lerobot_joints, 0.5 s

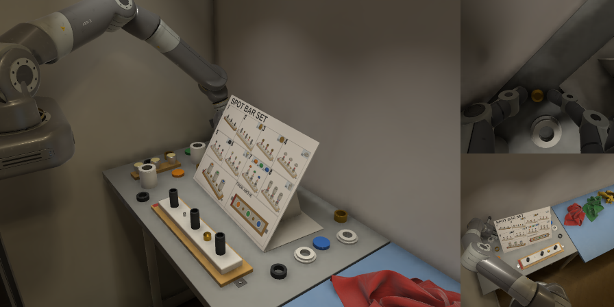R joints -41 73 -31 72 5 40 143, 727 180 26, 23 -27 -93, -70 -71 3, 30, tips 0 -27 176, 30 125 157, 0 25 178, -30 122 159. Torso joints 869. Camera 76 -922 664, 43 78 -45, 87 -49 -2
{"j1.pos": -41.3, "j2.pos": 73.0, "j3.pos": -31.0, "j4.pos": 72.5, "j5.pos": 5.4, "j6.pos": 40.4, "j7.pos": 143.2, "grip.pos": 19, "thumb_x.pos": 0.0, "thumb_y.pos": -27.5, "thumb_z.pos": 176.0, "index_x.pos": 30.3, "index_y.pos": 124.7, "index_z.pos": 157.0, "middle_x.pos": 0.0, "middle_y.pos": 25.5, "middle_z.pos": 177.9, "ring_x.pos": -30.3, "ring_y.pos": 122.1, "ring_z.pos": 159.4, "t1.pos": 869.4}

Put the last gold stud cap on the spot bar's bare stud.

{"j1.pos": -41.3, "j2.pos": 73.0, "j3.pos": -31.0, "j4.pos": 72.5, "j5.pos": 5.4, "j6.pos": 40.3, "j7.pos": 143.2, "grip.pos": 3, "thumb_x.pos": 0.0, "thumb_y.pos": -15.6, "thumb_z.pos": 174.1, "index_x.pos": 30.3, "index_y.pos": 117.1, "index_z.pos": 163.1, "middle_x.pos": 0.0, "middle_y.pos": 11.3, "middle_z.pos": 174.8, "ring_x.pos": -30.3, "ring_y.pos": 115.6, "ring_z.pos": 164.2, "t1.pos": 869.2}
